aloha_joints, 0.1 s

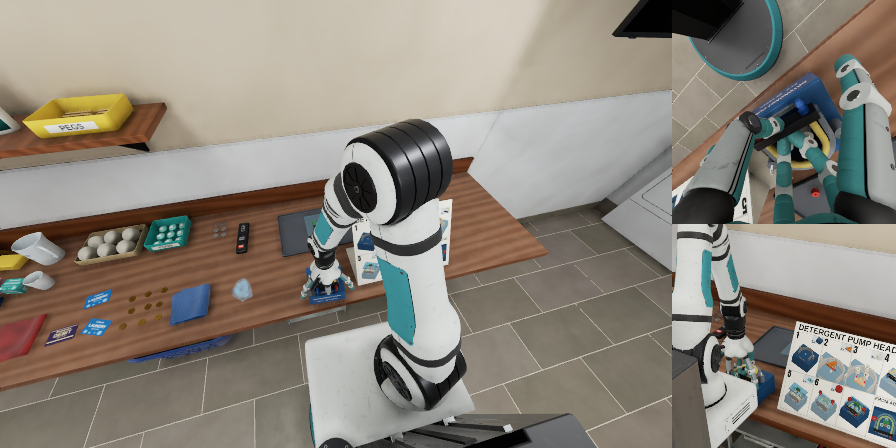R joints -21 21 137 1 24 22, 381 127 110, -3 -1 -100, 100 -2 -3, 9, tips 0 -13 145, 89 -29 145, 7 10 145, -7 9 146, -89 -29 145. Torso joints 766. Base. Camera 17 171 881, 63 -14 -76, -21 -98 0
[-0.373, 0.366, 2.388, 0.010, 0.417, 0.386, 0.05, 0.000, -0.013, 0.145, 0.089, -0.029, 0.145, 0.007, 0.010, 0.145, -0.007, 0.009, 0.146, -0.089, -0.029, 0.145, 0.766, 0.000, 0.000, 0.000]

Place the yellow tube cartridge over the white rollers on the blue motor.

[-0.374, 0.368, 2.389, 0.009, 0.414, 0.387, 0.00, 0.000, -0.009, 0.144, 0.090, -0.029, 0.145, 0.006, 0.006, 0.144, -0.006, 0.005, 0.144, -0.089, -0.029, 0.145, 0.766, 0.000, 0.000, 0.000]
